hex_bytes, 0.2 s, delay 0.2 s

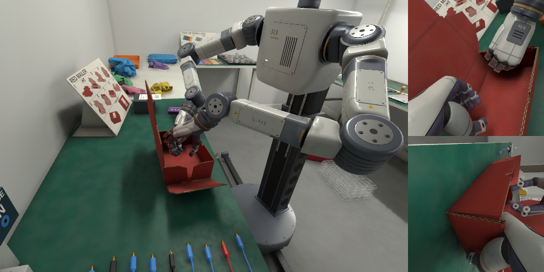R -110 471 704, -69 70 -19, 30 5 -95, 6, tips 15 32 124, 21 54 125, 4 54 125, -13 52 122, -27 52 109. L -36 407 565, -3 100 -3, 92 2 -38, 26, tips 16 -27 124, 21 -69 126, 3 -68 125, -12 -68 122, -28 -70 109. Base. Camera 496, 3 52 85, 100 -6 0

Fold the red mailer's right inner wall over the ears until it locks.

800800800800800800FFF8008008008008008008008008008008008008008008007468B07FC8986D7AD4BA38008008007FF8107F8800800800800800800800800800800800800
